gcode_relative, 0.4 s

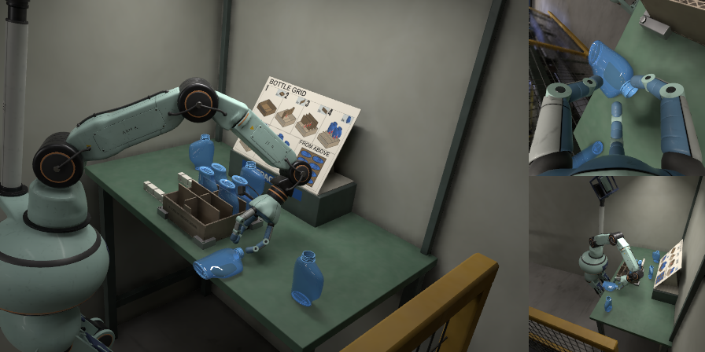R 323 -318 60, -72 2 -69, 69 -2 -72, 47, tips 0 -31 147, 27 15 147, -27 15 147. Base. Camera -447 -1148 805, 64 64 -43, 74 -67 10

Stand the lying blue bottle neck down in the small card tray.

G91 G1 X-23.8 Y0.2 Z35.5 A-10.1 B-20.5 C-17.0 S61.0
M100 (thumb) 0.0 -1.6 -0.1
M100 (index) 1.5 0.5 0.0
M100 (middle) -1.6 1.0 0.3
